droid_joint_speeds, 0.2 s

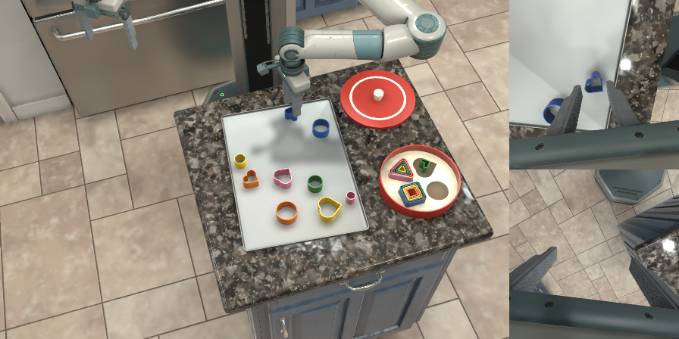R joints 103 50 -84 126 106 -98 77, 469 -230 235, 0 0 -100, 0 100 0, 128. L joints 75 63 -83 137 -99 91 28, 417 292 57, 0 0 -100, -71 -70 0, 43. Torso joints 769. Base. Camera 1483 633 1481, -49 -22 -84, -33 94 -6

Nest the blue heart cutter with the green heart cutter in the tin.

[0.00, 0.00, 0.00, 0.00, 0.00, 0.00, 0.00, 0.00, -0.01, 0.02, 0.00, -0.01, -0.01, -0.01, -0.02, 0.66, 0.000, 0.000, 0.000, 0.00]
